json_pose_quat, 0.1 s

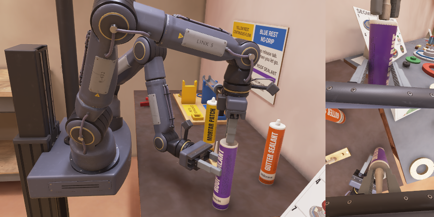R 451 -299 236, 0 0 -100, -26 -97 0, 26. L 445 -292 129, 65 -76 0, -76 -65 -1, 48. Base. Camera 189 -927 559, 11 93 -36, 99 -10 4
{"right": {"position": [0.451, -0.299, 0.236], "rotation": [0.000, -0.991, 0.132, 0.001], "gripper": 0.026}, "left": {"position": [0.445, -0.292, 0.129], "rotation": [0.293, 0.642, -0.297, 0.643], "gripper": 0.048}, "base": [0.000, 0.000, 0.000]}

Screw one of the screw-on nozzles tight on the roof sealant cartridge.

{"right": {"rotation": [0.000, -0.991, 0.133, 0.000], "gripper": 0.014}, "left": {"position": [0.446, -0.292, 0.129], "rotation": [0.292, 0.642, -0.297, 0.643], "gripper": 0.041}}
